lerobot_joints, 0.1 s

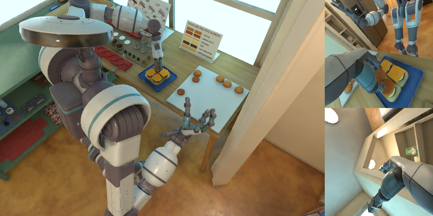R joints -19 18 -1 135 38 63 50, 326 -287 1249, 48 34 81, -7 -91 42, 119, tips 21 -14 152, 30 130 154, 6 130 154. L joints 90 63 -99 104 119 -65 -88, 531 265 945, 2 -1 -100, 43 90 0, 45, tips 21 -23 153, 34 -89 154, 9 -89 155. Torso joints 549. Base. Camera -79 -601 1998, 32 45 -83, 77 -64 -5
{"right_j1.pos": -19.5, "right_j2.pos": 18.1, "right_j3.pos": -1.2, "right_j4.pos": 135.3, "right_j5.pos": 38.1, "right_j6.pos": 63.1, "right_j7.pos": 50.0, "right_grip.pos": 100, "right_thumb_x.pos": 21.4, "right_thumb_y.pos": -13.6, "right_thumb_z.pos": 151.9, "right_index_x.pos": 29.9, "right_index_y.pos": 129.7, "right_index_z.pos": 153.6, "right_middle_x.pos": 5.8, "right_middle_y.pos": 130.3, "right_middle_z.pos": 154.5, "left_j1.pos": 90.0, "left_j2.pos": 62.9, "left_j3.pos": -99.3, "left_j4.pos": 103.7, "left_j5.pos": 119.1, "left_j6.pos": -64.9, "left_j7.pos": -87.9, "left_grip.pos": 38, "left_thumb_x.pos": 21.4, "left_thumb_y.pos": -23.5, "left_thumb_z.pos": 153.1, "left_index_x.pos": 34.0, "left_index_y.pos": -89.0, "left_index_z.pos": 154.3, "left_middle_x.pos": 9.0, "left_middle_y.pos": -89.5, "left_middle_z.pos": 154.6, "t1.pos": 548.7, "forward.pos": 0.0, "left.pos": 0.0, "turn_left.pos": 0.0}

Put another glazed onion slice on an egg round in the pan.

{"right_j1.pos": -19.4, "right_j2.pos": 18.0, "right_j3.pos": -1.2, "right_j4.pos": 135.3, "right_j5.pos": 38.2, "right_j6.pos": 63.1, "right_j7.pos": 50.0, "right_grip.pos": 100, "right_thumb_x.pos": 21.2, "right_thumb_y.pos": -13.5, "right_thumb_z.pos": 151.9, "right_index_x.pos": 30.0, "right_index_y.pos": 129.5, "right_index_z.pos": 153.6, "right_middle_x.pos": 5.7, "right_middle_y.pos": 130.2, "right_middle_z.pos": 154.5, "left_j1.pos": 90.3, "left_j2.pos": 64.3, "left_j3.pos": -100.1, "left_j4.pos": 106.0, "left_j5.pos": 118.3, "left_j6.pos": -73.1, "left_j7.pos": -97.9, "left_grip.pos": 26, "left_thumb_x.pos": 21.5, "left_thumb_y.pos": -26.3, "left_thumb_z.pos": 152.7, "left_index_x.pos": 33.8, "left_index_y.pos": -87.5, "left_index_z.pos": 154.0, "left_middle_x.pos": 8.9, "left_middle_y.pos": -88.2, "left_middle_z.pos": 153.7, "t1.pos": 548.0, "forward.pos": -0.1, "left.pos": 0.0, "turn_left.pos": 0.0}
